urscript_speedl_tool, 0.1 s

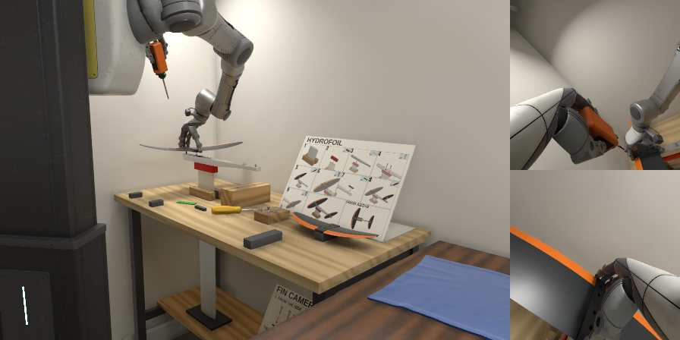R -276 200 1674, -2 100 4, -64 -4 77, 104, tips 8 -16 130, 25 115 133, 7 115 135, -11 113 132. L -365 -160 1533, 15 92 37, -54 39 -75, 36, tips 14 -24 134, 26 -76 135, 7 -77 136, -11 -66 131. Base. Camera 391, 0 17 99, 100 0 0

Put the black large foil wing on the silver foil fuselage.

speedl(in_tool([-0.002, 0.001, 0.022, 0.00, 0.00, 0.00]), a=5) # right
rq_move(9) # right
set_thumb([0.000, 0.000, 0.000]) # right
set_index([0.000, 0.000, 0.000]) # right
set_middle([0.000, 0.000, 0.000]) # right
set_ring([0.000, 0.000, 0.000]) # right
speedl(in_tool([0.000, 0.000, 0.000, 0.00, 0.00, 0.00]), a=5) # left
rq_move(204) # left
set_thumb([0.000, 0.000, 0.000]) # left
set_index([0.000, 0.000, 0.000]) # left
set_middle([0.000, 0.000, 0.000]) # left
set_ring([-0.004, -0.024, -0.004]) # left
set_base([0.000, 0.000, 0.00])
